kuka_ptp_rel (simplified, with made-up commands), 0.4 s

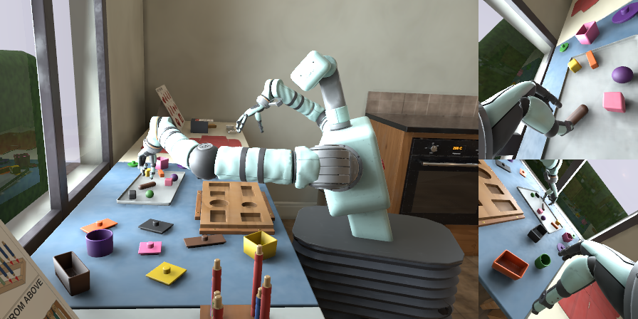R joints 26 93 24 116 130 -94 34, 481 -345 971, 0 0 -100, 86 50 0, 81, tips 13 -10 103, 18 89 104, 3 90 105. L joints 101 33 -60 57 88 -76 44, 744 43 854, -1 1 -100, -92 39 1, 18, tips 13 -18 105, 13 -61 105, 5 -36 62. Torso joints 104. Base. Camera 114 1103 1247, 26 -93 -26, -96 -28 5

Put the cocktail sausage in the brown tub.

R: PTP_REL {A1 0.14, A2 0.10, A3 -0.21, A4 -0.09, A5 0.00, A6 0.11, A7 -0.08}
L: PTP_REL {A1 0.03, A2 -0.43, A3 0.12, A4 -1.05, A5 0.13, A6 0.41, A7 -0.90}
L: GRIP(19.2)
